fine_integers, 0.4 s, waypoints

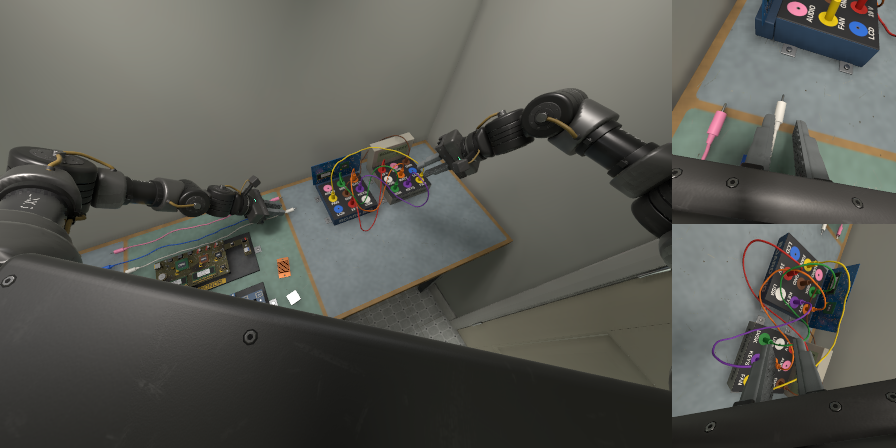R 630 -135 239, 14 58 -80, 21 78 60, 21. L 534 299 45, 45 -56 -69, -78 -62 0, 21. Base. Head 12 60. Camera 116 14 759, 49 10 -87, 20 -98 0
63018,-13500,23935,3710,28932,9603,2068,53410,29862,4535,23535,-11401,9999,2067,0,0,0,2017,10501

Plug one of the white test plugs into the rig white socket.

58113,-11439,25274,-9143,27154,8969,2068,53395,29851,4556,23538,-11404,9998,2067,6,0,3,2015,10500
